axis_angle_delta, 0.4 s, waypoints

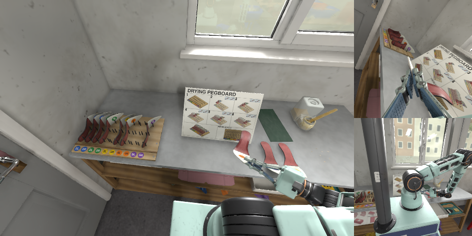R 304 -141 156, 53 83 -17, 60 -23 76, 3. Base. Head 6 49. Camera -2 143 761, 66 7 -75, 10 -99 0

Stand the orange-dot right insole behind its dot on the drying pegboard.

position: 0.0 0.0 0.0; gripper: 0.0
base: 0.0 1.4 0.0
head: -0.2 -0.1
